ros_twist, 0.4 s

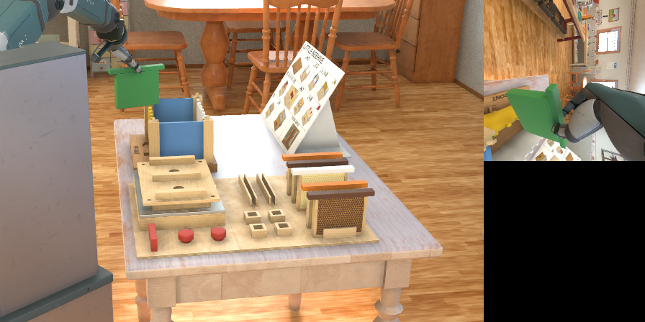R 479 -719 294, -20 -63 -75, 95 -30 1, 7, tips 16 30 124, 16 60 125, 7 45 63. Base. Camera -1056 541 804, 62 -69 -37, -74 -68 2

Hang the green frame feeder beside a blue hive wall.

twist: {linear: {x: 0.000, y: 0.000, z: 0.000}, angular: {x: 0.00, y: 0.00, z: 0.00}}
gripper: {position: 0.000}
thumb: {thumb_x: 0.000, thumb_y: 0.000, thumb_z: 0.000}
index: {index_x: 0.000, index_y: 0.000, index_z: 0.000}
middle: {middle_x: 0.000, middle_y: 0.000, middle_z: 0.000}
cmd_vel: {linear: {x: 0.069, y: -0.001}, angular: {z: -0.066}}
